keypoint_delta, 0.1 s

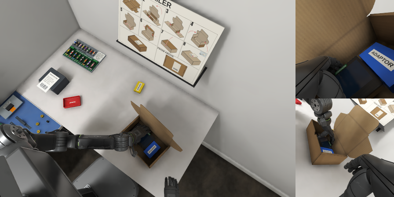R 88 981 -58, 2 98 17, 8 -17 98, 78, tips 12 -6 105, 18 85 106, 3 85 105, -11 85 102, -24 84 88. L -29 1096 200, 11 99 -3, -71 5 -70, 81, tips 13 15 101, 17 -94 101, 3 -94 103, -11 -94 99, -23 -93 82. Base. Camera 1112, 0 93 37, 100 0 0

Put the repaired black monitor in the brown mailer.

R500500500t500500500i500500500m500500500r500500500l500500500 L483494487530512530525477528t500498501i500501500m501500500r501503502l500504503
